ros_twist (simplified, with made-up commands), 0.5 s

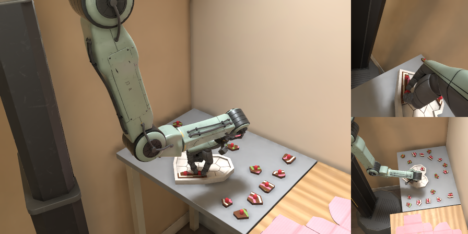R 389 127 846, 0 0 -100, -64 77 0, 2, tips 20 41 149, 21 69 151, 8 54 76, -13 51 67. Camera -115 -803 1719, 35 78 -52, 90 -43 -4

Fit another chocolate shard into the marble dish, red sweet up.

twist: {linear: {x: 0.000, y: 0.000, z: 0.003}, angular: {x: 0.00, y: 0.00, z: 0.00}}
gripper: {position: 0.008}
thumb: {thumb_x: 0.000, thumb_y: -0.015, thumb_z: 0.001}
index: {index_x: -0.001, index_y: 0.016, index_z: 0.001}
middle: {middle_x: 0.000, middle_y: 0.000, middle_z: 0.000}
ring: {ring_x: 0.000, ring_y: 0.001, ring_z: 0.003}
